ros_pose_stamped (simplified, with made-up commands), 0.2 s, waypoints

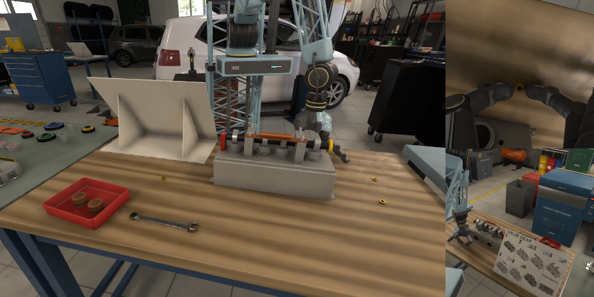R 621 98 7, 1 0 -100, 25 97 0, 17, tips 0 -22 158, 30 123 159, 0 19 160, -30 124 157. Base. Camera 1221 -312 394, -87 16 -47, 18 98 0
pose: {position: {x: 0.6209, y: 0.0983, z: 0.0069}, orientation: {x: 0.126, y: 0.992, z: 0.000, w: 0.006}}
gripper: {position: 0.0175}
thumb: {thumb_x: 0.0000, thumb_y: -0.0216, thumb_z: 0.1578}
index: {index_x: 0.0303, index_y: 0.1227, index_z: 0.1588}
middle: {middle_x: 0.0000, middle_y: 0.0191, middle_z: 0.1601}
ring: {ring_x: -0.0303, ring_y: 0.1245, ring_z: 0.1572}
base: {forward: 0.0000, left: 0.0000, turn_left: 0.000}

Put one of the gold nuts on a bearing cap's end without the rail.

pose: {position: {x: 0.6211, y: 0.0987, z: 0.0059}, orientation: {x: 0.130, y: 0.991, z: 0.001, w: 0.008}}
gripper: {position: 0.0172}
thumb: {thumb_x: 0.0000, thumb_y: -0.0215, thumb_z: 0.1578}
index: {index_x: 0.0303, index_y: 0.1252, index_z: 0.1564}
middle: {middle_x: 0.0000, middle_y: 0.0196, middle_z: 0.1598}
ring: {ring_x: -0.0303, ring_y: 0.1244, ring_z: 0.1573}
base: {forward: 0.0002, left: 0.0000, turn_left: 0.000}
